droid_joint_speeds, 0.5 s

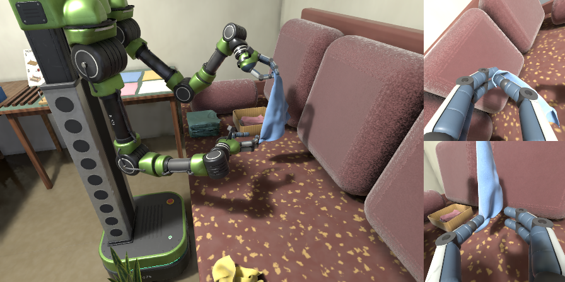R joints 29 -2 108 88 -99 19, 560 -229 915, 87 48 -10, 48 -88 0, 35, tips 0 -26 146, 12 25 147, -12 26 146. L joints -23 41 103 37 -107 36, 674 -131 1127, 75 -57 -35, -62 -41 -66, 0, tips 0 5 145, 12 -1 147, -12 0 146. Torso joints 519. Base. Camera 322 -1043 1454, 9 83 -55, 99 -14 -5

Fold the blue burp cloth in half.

[0.00, 0.00, 0.00, 0.00, 0.00, 0.00, 0.72, 0.000, 0.000, 0.000, 0.000, 0.000, 0.000, 0.000, 0.000, 0.000, 0.00, 0.00, 0.00, 0.00, 0.00, 0.00, 1.00, 0.000, 0.000, 0.000, 0.000, 0.000, 0.000, 0.000, 0.000, 0.000, 0.000, 0.000, 0.000, 0.000]
